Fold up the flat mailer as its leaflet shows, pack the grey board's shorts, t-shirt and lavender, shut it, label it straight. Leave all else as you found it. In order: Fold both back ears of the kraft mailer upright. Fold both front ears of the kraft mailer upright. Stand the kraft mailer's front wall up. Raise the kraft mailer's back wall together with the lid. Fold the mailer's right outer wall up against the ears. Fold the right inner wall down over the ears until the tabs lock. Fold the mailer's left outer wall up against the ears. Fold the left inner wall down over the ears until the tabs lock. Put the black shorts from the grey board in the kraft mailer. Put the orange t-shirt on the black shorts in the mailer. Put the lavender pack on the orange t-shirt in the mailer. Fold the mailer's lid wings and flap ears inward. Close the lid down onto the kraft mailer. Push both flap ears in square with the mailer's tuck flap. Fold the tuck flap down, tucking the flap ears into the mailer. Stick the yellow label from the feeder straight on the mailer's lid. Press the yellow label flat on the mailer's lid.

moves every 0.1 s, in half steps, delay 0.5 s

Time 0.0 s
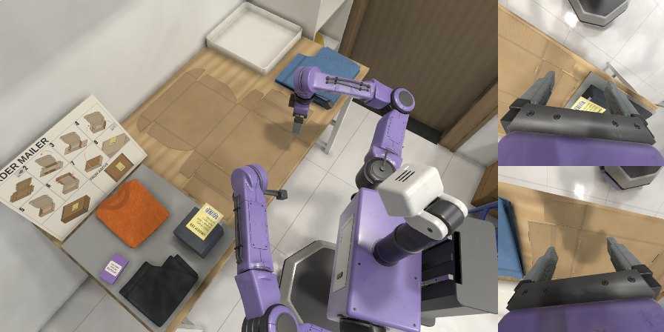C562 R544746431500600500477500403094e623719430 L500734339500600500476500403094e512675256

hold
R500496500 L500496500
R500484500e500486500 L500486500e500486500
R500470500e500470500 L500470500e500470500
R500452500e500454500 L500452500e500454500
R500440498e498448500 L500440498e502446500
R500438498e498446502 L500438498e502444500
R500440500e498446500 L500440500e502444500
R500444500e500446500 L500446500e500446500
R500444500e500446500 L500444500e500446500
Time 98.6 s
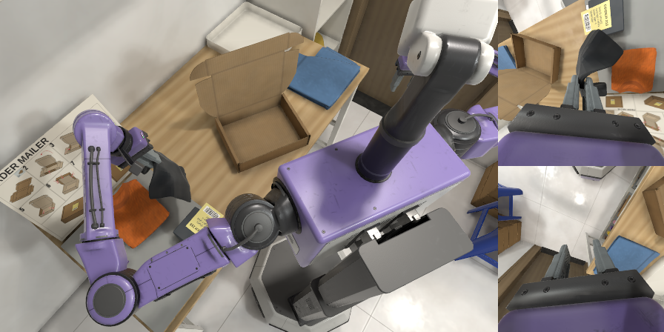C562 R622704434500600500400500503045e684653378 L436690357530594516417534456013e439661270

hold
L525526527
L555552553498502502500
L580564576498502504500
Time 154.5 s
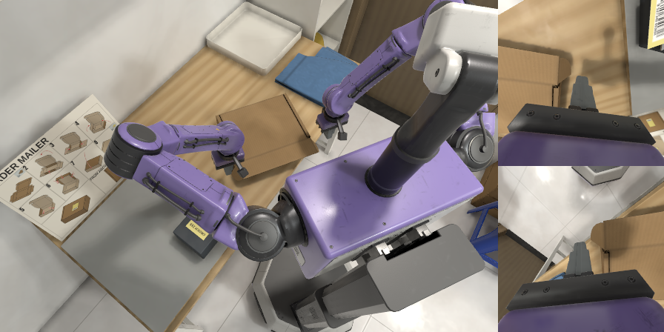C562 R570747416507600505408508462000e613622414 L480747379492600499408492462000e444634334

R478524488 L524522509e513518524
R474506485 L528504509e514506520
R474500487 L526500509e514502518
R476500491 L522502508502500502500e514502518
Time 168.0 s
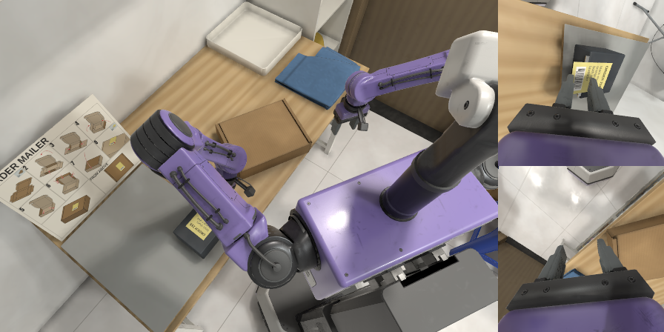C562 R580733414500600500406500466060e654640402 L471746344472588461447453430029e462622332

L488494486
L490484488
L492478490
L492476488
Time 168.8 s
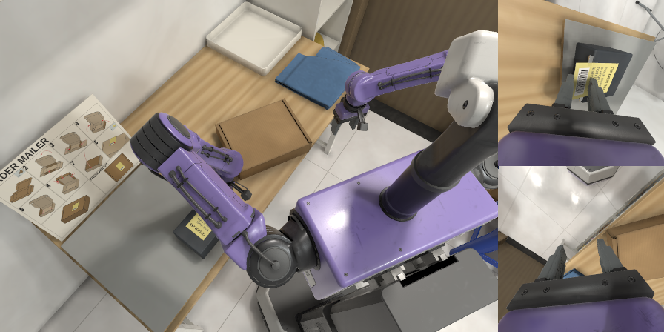C562 R580733414500600500406500466060e654640402 L468749342473588462447453429029e460626334

hold
L500500502500498500472
hold
hold
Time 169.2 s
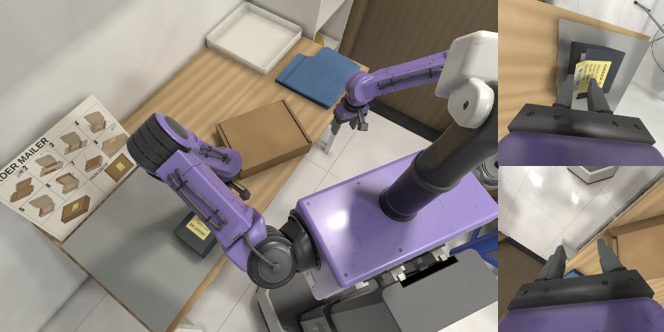C562 R580733414500600500406500466060e654640402 L468746341473588462447453429029e460623331

L502502502502500500500
hold
hold
L502500502
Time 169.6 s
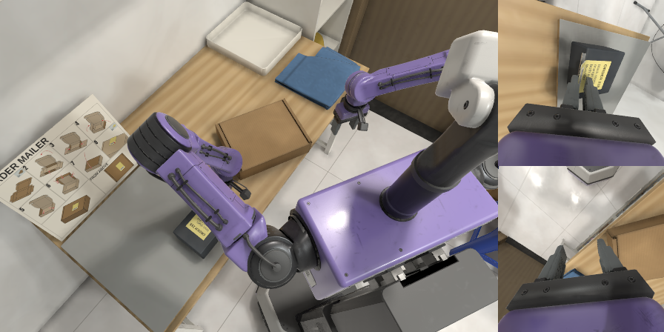C562 R580733414500600500406500466060e654640402 L468746341473588462447453429002e460623331

L496486496e490490482
L490470488e489476466
L486456482e489466456
L486450480e493462454
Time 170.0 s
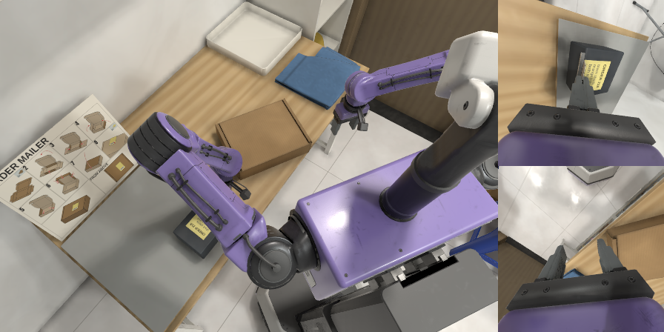C562 R580733414500600500406500466060e654640402 L468746341472588461448452429000e461623332

L490440486e499456452
L496430494e505450448
L500420500e511448448
L504422502e515452450
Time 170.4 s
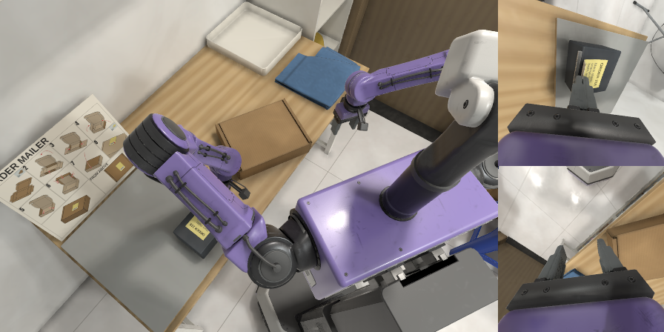C562 R580734414500600500406500466060e654640402 L467743340472588462448453429000e460621329

L502444502
hold
hold
hold
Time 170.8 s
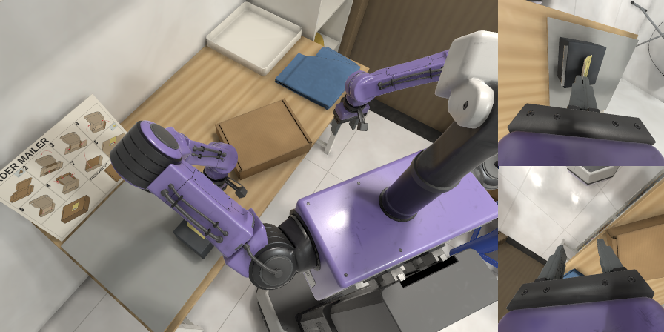C562 R580733414500600500406500466060e654640402 L465732338472589463447453429000e459613320

hold
L517494536504528492500
L534488569510556484500e490508496
L550484597516578478500e482514494
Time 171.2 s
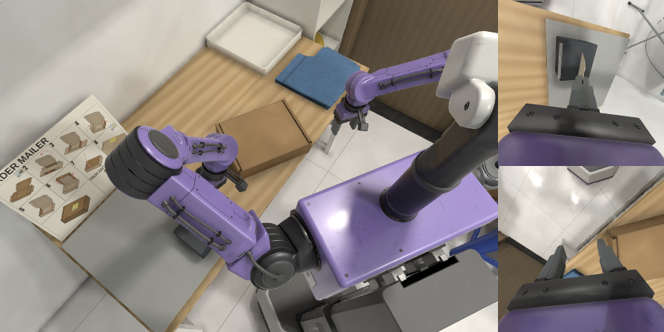C562 R580733414500600500406500466060e654640402 L466723338472588462448453429000e461607313

L554486603517584476500e478522496
L556492607515586476500e478530508
L556498611511586476500e480538522
L557504615508586478500e483544536
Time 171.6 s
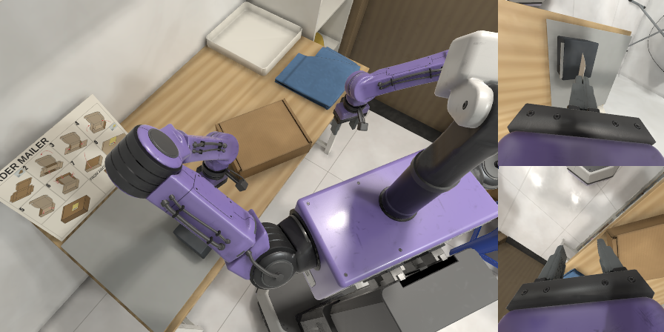C562 R580733414500600500406500466060e654640402 L467723341472589465441455433000e461607314

L559510617504586478500e489550548
L561514617502586482500e497552558
L561516617502584486500e507552564
L561514617506580494500e518546568
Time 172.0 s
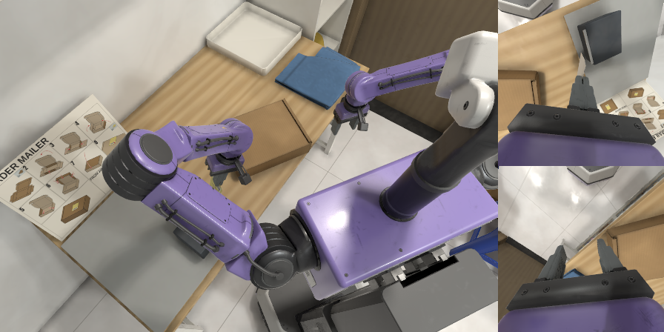C562 R580733414500600500406500466060e654640402 L476721359473595487410470467000e458610314

L561514617508576500500e530542573
L561512617510572508500e540538573
L561510617514570512500e546538571
L561512617518570516500e551538567
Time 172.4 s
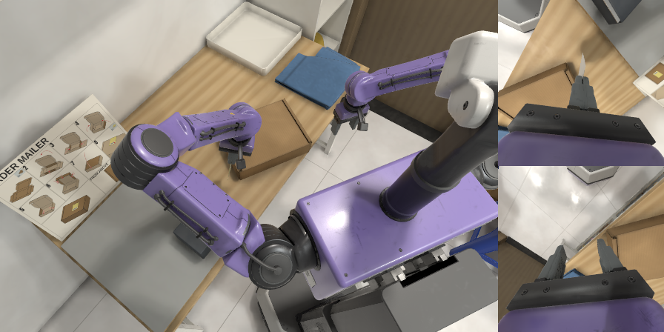C562 R580733414500600500406500466060e654640402 L487722379481598501403481516000e457618322

L561516617524568521500e553536561
L558524611535564527500e555534555
R500500500 L554530601545556531500e553532547
L539522567538540523500e537522531
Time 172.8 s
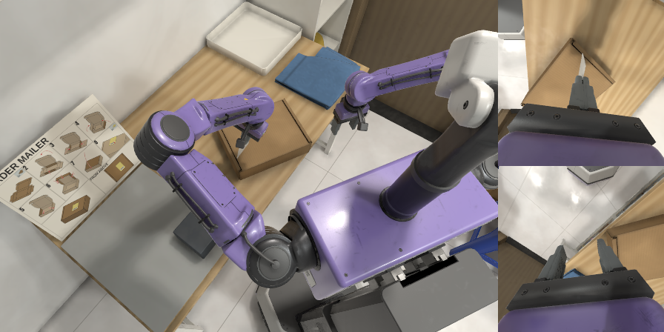C562 R580733414500600500406500466060e654640402 L497725399483598512420479556000e461626334

L523512533
L506502510
hold
hold
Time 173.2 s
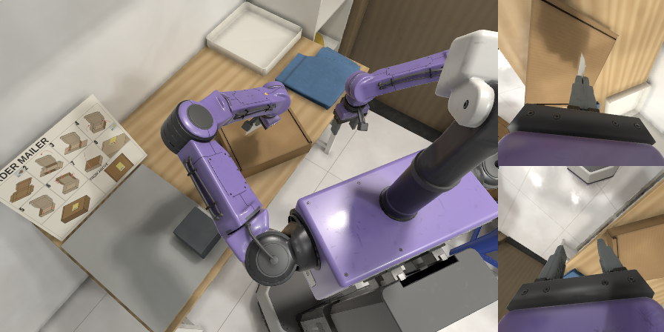C562 R580734414500600500406500466060e653640402 L507728419479592533450461577000e471632346

L504516490518500508500
L512532478536500517500e526514519
L519546470550500523500e535534529
L521548470553500525500e537556533
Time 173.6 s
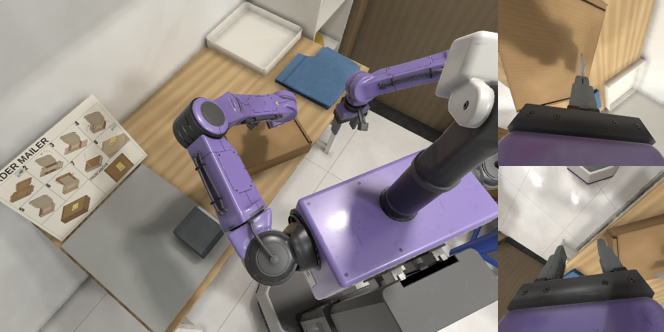C562 R580733414500600500406500466060e654640402 L511730425478585547464448577000e475635350

L517550472555500525500
L517550474552502523500
L515544476538502515500
L512536480
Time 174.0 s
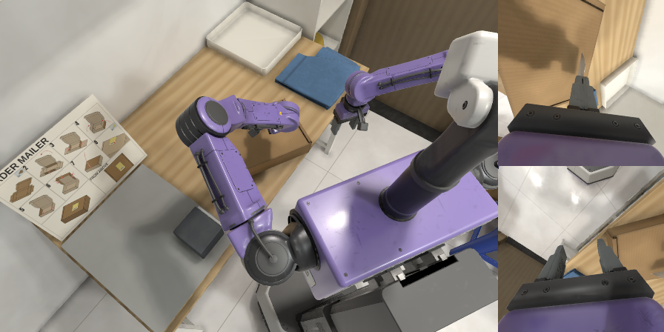C562 R580733414500600500406500466060e654640402 L512733423473577557467437570000e477635351

L508532484
L506532486502500502500
L504532488
L504530490
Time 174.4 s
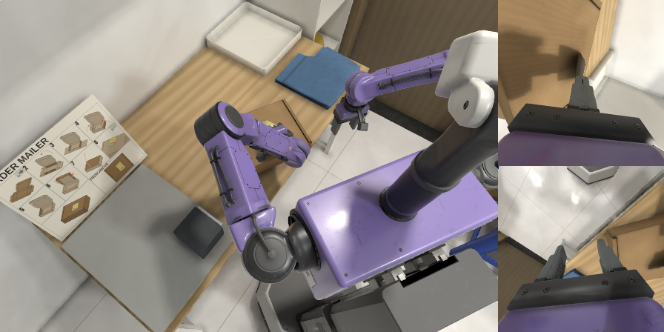C562 R580733414500600500406500466060e654640402 L515742418464552578478414547000e484646356

L502522494
hold
L500500498
L500494500500500500514
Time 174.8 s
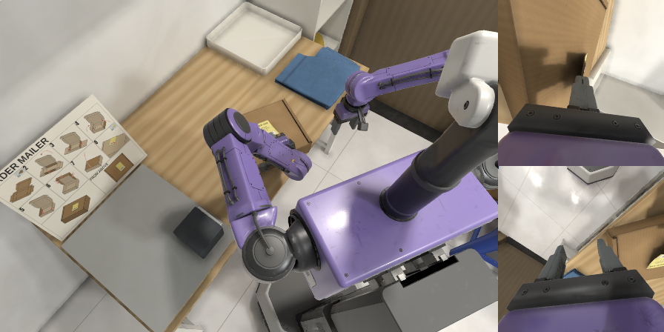C562 R580733414500600500406500466060e654640402 L516748416463546581480411542000e488654358

hold
hold
L500498498
hold
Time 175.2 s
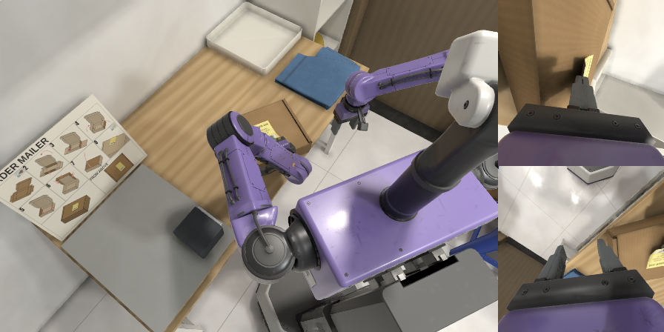C562 R580733414500600500406500466060e654640402 L517751415463546581480411542000e489658358

hold
hold
hold
L500500498
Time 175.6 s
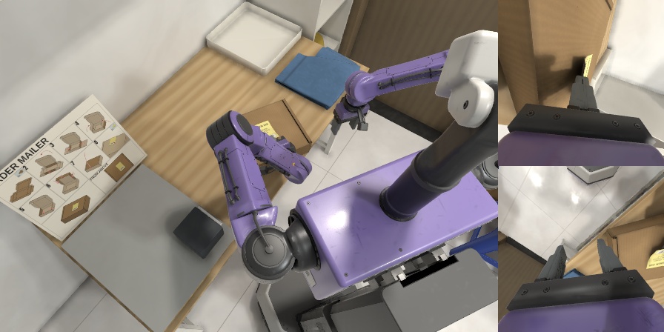C562 R580733414500600500406500466060e654640402 L517751415463546581480411542000e489657358

L506500484
L515498468
L523498454e494510498
L523498454
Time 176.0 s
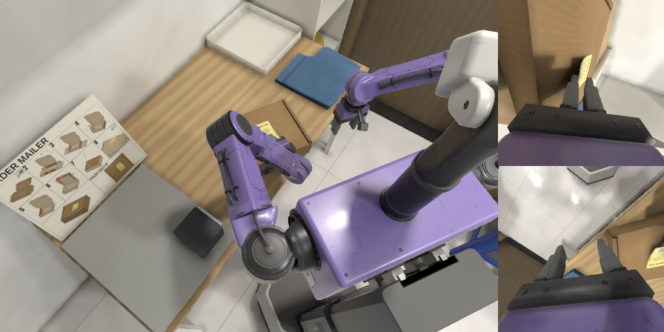C562 R580733414500600500406500466060e654640402 L517750414463546581480411542015e489657358

L515500466
hold
hold
L500500500
hold
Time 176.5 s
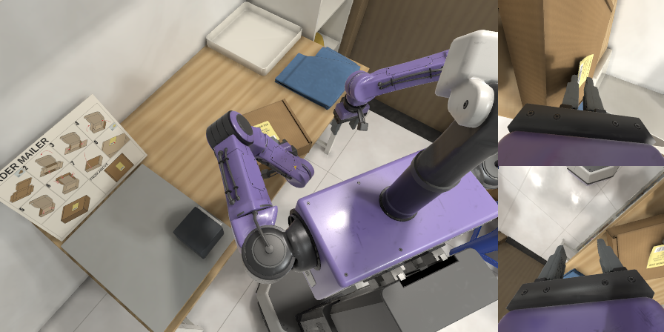C562 R580733414500600500406500466060e654640402 L519750410463546581480411542015e489657358

L500496500498500498500
L498476504488500496500
L496460508476498489500
L492464516460498483500
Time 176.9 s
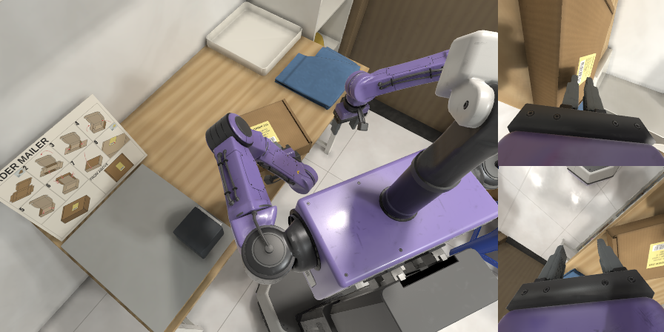C562 R580733414500600500406500466060e654640402 L520750406463546581480411542015e489659358

L492484518449500475496
L492502522439500471500e451446473
L494510520437502469497e457466475
L494512522435502469500e462484479
L494510520437500469500e470504485
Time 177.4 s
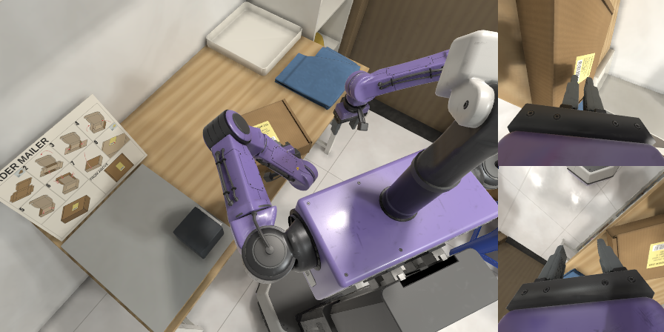C562 R580733414500600500406500466060e654640402 L520747407464552578478414547015e487654358

L494508520437500469500e476526491
L496512518439500469493e486552500
L496528516445502471500e502568508
L496544512453502475500e516578512
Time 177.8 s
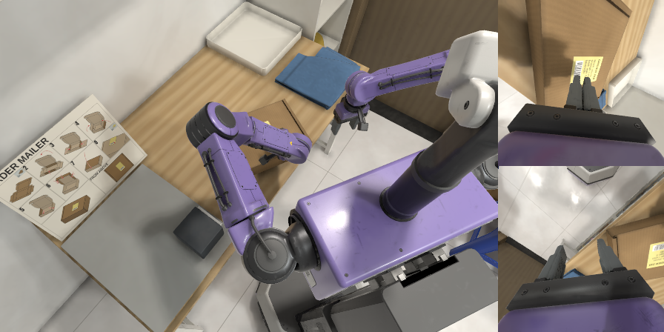C562 R580733414500600500406500466060e654640402 L518746410473579555467439572007e479644354

L498548506470502483500
L500540502486500492500
L502524498496500498500
L500510498
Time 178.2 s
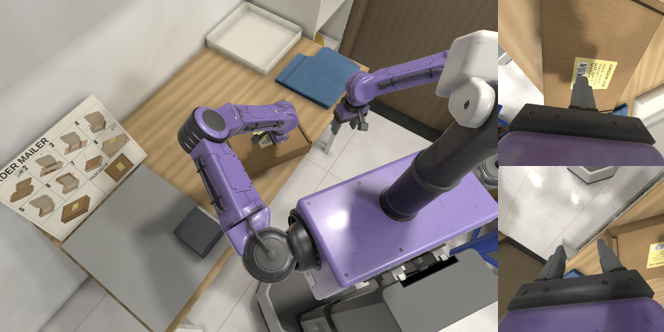C562 R580733414500600500406500466060e654640402 L517748413489597521459476588000e475647352

L500496498
L498488502
L485486528
L475490551
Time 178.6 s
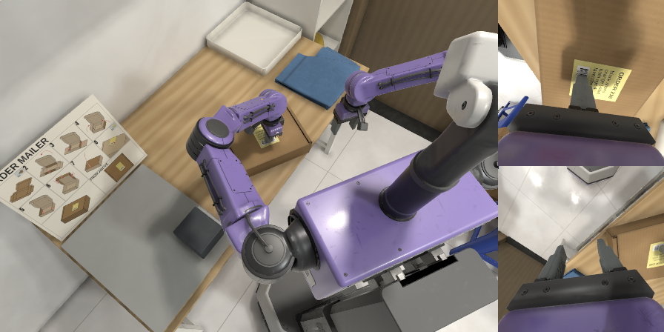C562 R580734414500600500406500466060e654640402 L517755415500600500458500591000e478658354

L477506550
L487520528
L496520510
L498510502
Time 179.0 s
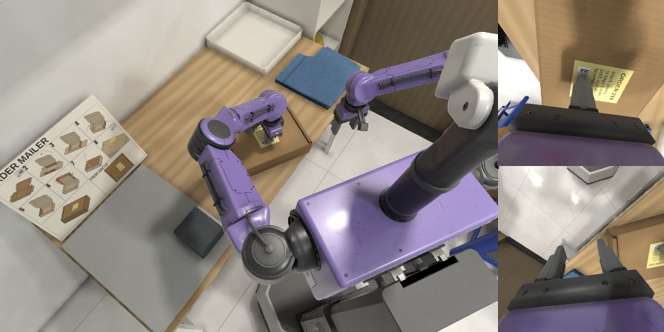C562 R580734414500600500406500466060e654640402 L517755415500600499458501591000e478658354

L498498500
L496488504
L485486530
L475490553
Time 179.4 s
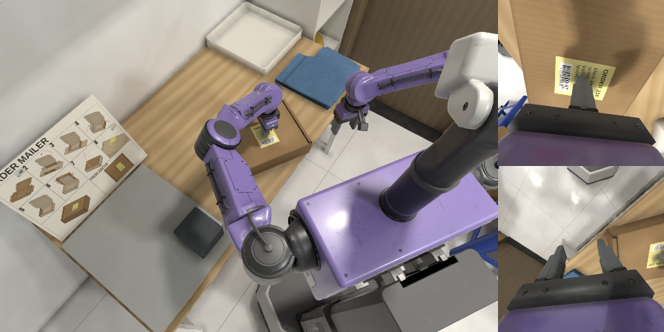C562 R580733414500600500406500466060e654640402 L513755422500600499458501591000e482661356

L477506548
L487518528
L496520508
L500510502
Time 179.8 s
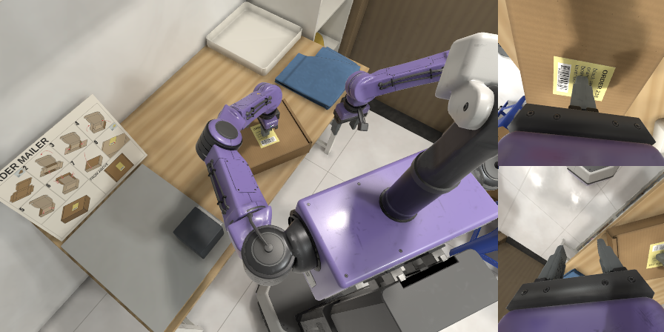C562 R580734414500600500406500466060e654640402 L513755423500600499458500591000e482661356

L500498500e496506498
L500488500
L500486500
hold
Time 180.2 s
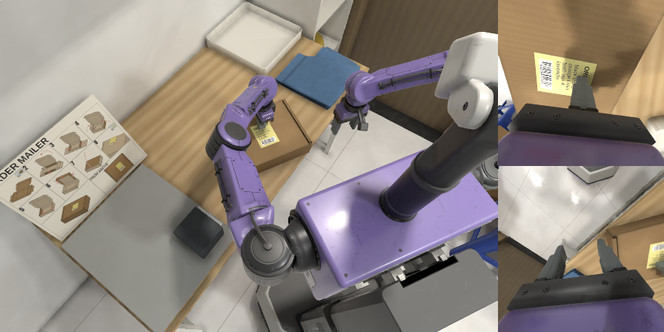C562 R580733414500600500406500466060e654640402 L510755430500600499458501591000e488665357

hold
hold
hold
L486468488
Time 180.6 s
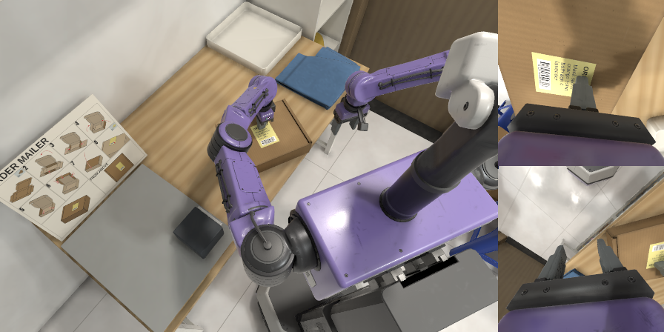C562 R580733414500600500406500466060e654640402 L510755430500600500458500591000e488666357

L475434475500500500520
L465408465
L465402459500500500540
L465402459500500500540e433430461
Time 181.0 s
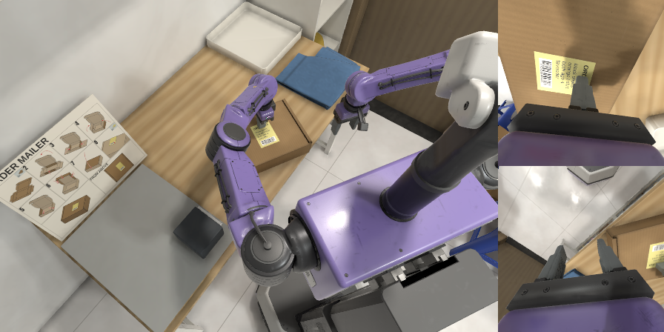C562 R580733414500600500406500466060e654640402 L510754430500600500458500591000e487665357

L467408463
L479436474
L488468486
hold
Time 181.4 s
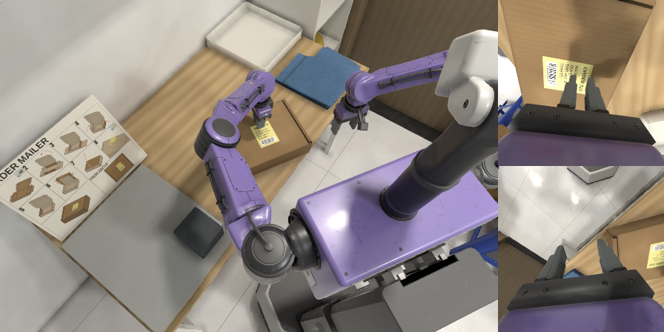C562 R580734414500600500406500466060e654640402 L506745427500600500458500591020e480657355

L500498500
hold
hold
hold
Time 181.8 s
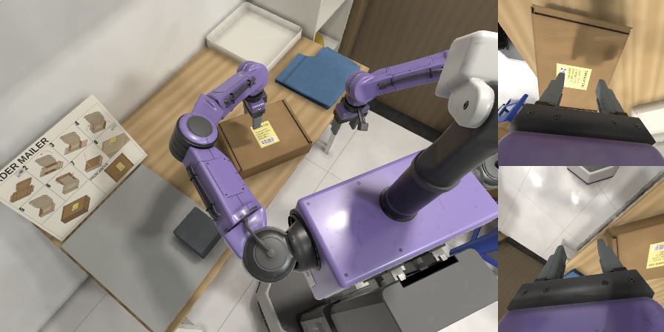C562 R580733414500600500406500466060e654640402 L501730421500600501458499591060e469646348

hold
hold
hold
hold
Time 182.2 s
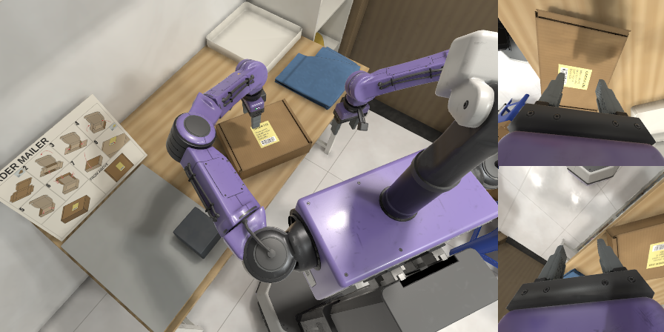C562 R580734414500600500406500466060e654640402 L500729421500600500458500591060e469645348

hold
hold
hold
hold
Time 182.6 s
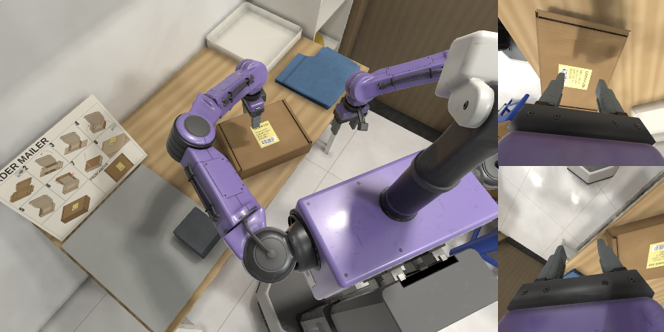C562 R580733414500600500406500466060e654640402 L500729421500600500458500591060e469645348

hold
hold
hold
hold
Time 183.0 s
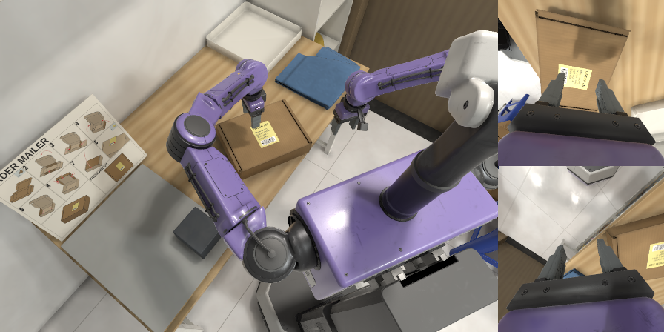C562 R580733414500600500406500466060e654640402 L500729421500600500458500591060e469645348

done
